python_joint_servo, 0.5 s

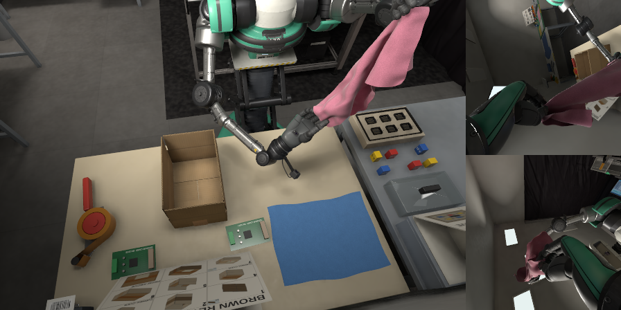R joints 55 16 -50 63 1 75 -66, 568 23 1139, 33 29 90, -66 75 0, 0, tips 16 48 121, 25 55 125, 4 53 124, -12 51 122, -28 52 110. L joints 117 18 -33 45 103 -95 -100, 566 82 1441, 70 -52 -49, 60 80 0, 0, tips 16 -50 121, 19 -61 126, 3 -54 124, -13 -51 122, -27 -53 109. Torso joints 247. Base. Camera 964 -307 1711, -50 9 -86, 17 99 0
right.servo_j([0.967, 0.276, -0.871, 1.094, 0.017, 1.307, -1.146])
right.gripper.move(0.000)
right.move_thumb(0.016, 0.048, 0.121)
right.move_index(0.025, 0.055, 0.125)
right.move_middle(0.004, 0.053, 0.124)
right.move_ring(-0.012, 0.051, 0.122)
right.move_little(-0.028, 0.052, 0.110)
left.servo_j([2.047, 0.307, -0.568, 0.786, 1.804, -1.657, -1.752])
left.gripper.move(0.000)
left.move_thumb(0.016, -0.050, 0.121)
left.move_index(0.019, -0.061, 0.126)
left.move_middle(0.003, -0.054, 0.124)
left.move_ring(-0.013, -0.051, 0.122)
left.move_little(-0.027, -0.053, 0.109)
torso.move(0.247)
base.move(0.000, 0.000, 0.000)

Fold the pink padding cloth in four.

right.servo_j([0.902, 0.512, -0.867, 1.555, 0.082, 0.811, -1.061])
right.move_thumb(0.020, 0.076, 0.104)
right.move_index(0.019, 0.036, 0.115)
right.move_middle(0.005, 0.046, 0.120)
left.servo_j([2.110, 0.343, -0.595, 0.740, 1.744, -1.675, -1.688])
left.move_thumb(0.020, -0.076, 0.104)
left.move_index(0.020, -0.036, 0.115)
left.move_middle(0.005, -0.047, 0.120)
